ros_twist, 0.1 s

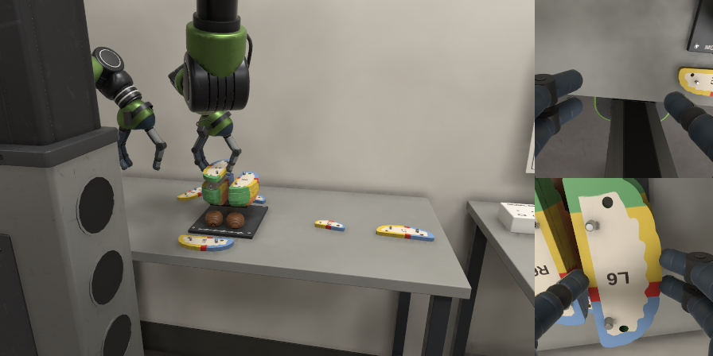R 479 -55 152, 6 4 -100, 5 100 4, 52, tips 0 -35 145, 12 34 147, -12 34 147. L 365 100 183, 0 0 -100, 0 -100 0, 62, tips 0 40 145, 12 -39 146, -12 -39 147. Base. Camera -474 -390 452, 93 19 -32, 20 -98 0

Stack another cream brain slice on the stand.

right_twist: {linear: {x: -0.004, y: 0.001, z: -0.008}, angular: {x: 0.00, y: 0.03, z: 0.02}}
right_gripper: {position: 0.038}
right_thumb: {thumb_x: 0.000, thumb_y: 0.000, thumb_z: 0.000}
right_index: {index_x: 0.000, index_y: 0.000, index_z: 0.000}
right_middle: {middle_x: 0.000, middle_y: 0.000, middle_z: 0.000}
left_twist: {linear: {x: 0.000, y: 0.000, z: 0.000}, angular: {x: 0.00, y: 0.00, z: 0.00}}
left_gripper: {position: 0.062}
left_thumb: {thumb_x: 0.000, thumb_y: 0.000, thumb_z: 0.000}
left_index: {index_x: 0.000, index_y: 0.000, index_z: 0.000}
left_middle: {middle_x: 0.000, middle_y: 0.000, middle_z: 0.000}
cmd_vel: {linear: {x: 0.000, y: 0.000}, angular: {z: 0.00}}
